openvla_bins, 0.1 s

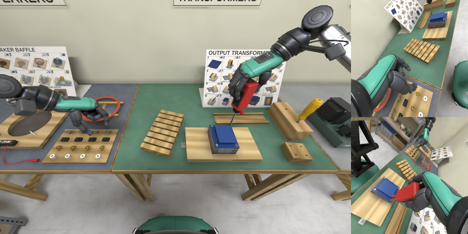R 234 -74 443, 0 68 73, -100 5 -5, 36, tips 5 22 123, 21 70 125, 5 75 125, -12 66 122, -28 67 109. L -265 34 447, 12 76 64, -70 52 -49, 26, tips 15 -18 125, 15 -75 126, 6 -43 74, -10 -40 66, -22 -39 60. Base. Head 0 42. Camera 516, 0 -68 -73

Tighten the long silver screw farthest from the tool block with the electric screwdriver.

128 127 127 129 121 121 55 128 128 128 128 128 128 128 128 128 128 128 128 128 128 128 128 128 128 128 128 128 69 128 128 128 128 128 128 128 128 128 128 128 128 128 128 128 128 128 128 128 128
